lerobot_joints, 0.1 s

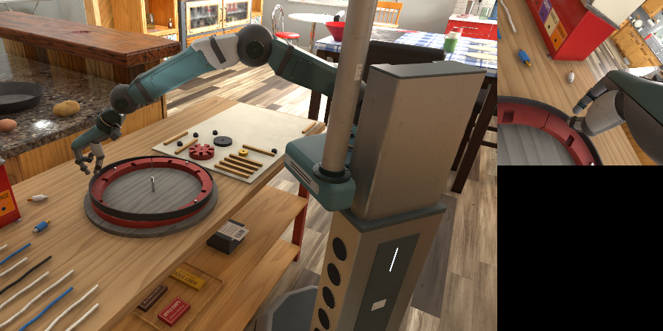R joints -70 59 62 22 0, 306 707 87, 0 0 -100, 34 94 0, 1, tips 16 35 124, 16 58 126, 7 43 74. Torso joints 635. Base. Camera -662 643 617, 80 -34 -49, -37 -93 5
{"j1.pos": -69.7, "j2.pos": 58.8, "j3.pos": 61.7, "j4.pos": 22.5, "j5.pos": -0.4, "grip.pos": 1, "thumb_x.pos": 15.6, "thumb_y.pos": 34.8, "thumb_z.pos": 124.1, "index_x.pos": 16.3, "index_y.pos": 58.0, "index_z.pos": 125.6, "middle_x.pos": 6.6, "middle_y.pos": 43.4, "middle_z.pos": 73.6, "t1.pos": 635.0, "forward.pos": 0.0, "left.pos": 0.0, "turn_left.pos": 0.0}

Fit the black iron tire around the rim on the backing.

{"j1.pos": -72.0, "j2.pos": 55.6, "j3.pos": 68.0, "j4.pos": 19.4, "j5.pos": -0.5, "grip.pos": 0, "thumb_x.pos": 14.5, "thumb_y.pos": 37.8, "thumb_z.pos": 124.1, "index_x.pos": 16.3, "index_y.pos": 53.0, "index_z.pos": 125.6, "middle_x.pos": 6.6, "middle_y.pos": 43.3, "middle_z.pos": 74.6, "t1.pos": 635.1, "forward.pos": 0.0, "left.pos": 0.0, "turn_left.pos": 0.0}
